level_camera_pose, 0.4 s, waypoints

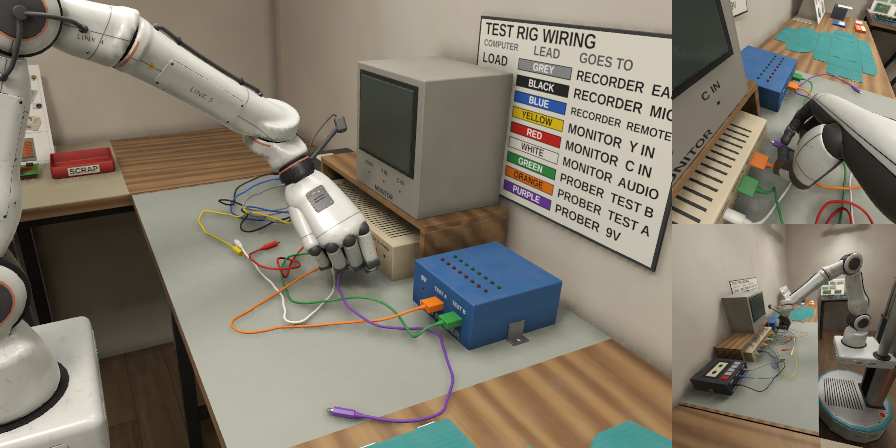R 46 484 926, 32 90 31, 43 15 -89, 0, tips 25 54 154, 26 78 157, 9 64 89, -14 61 80, -32 59 73. Base. Camera 519, 0 40 92, 100 0 0
R511621481532590531543515411000t500500500i500500500m500500500r500500500l500500500 B500500500

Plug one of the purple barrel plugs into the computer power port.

R512621482532590531543515411000t503523486i505477484l501500500
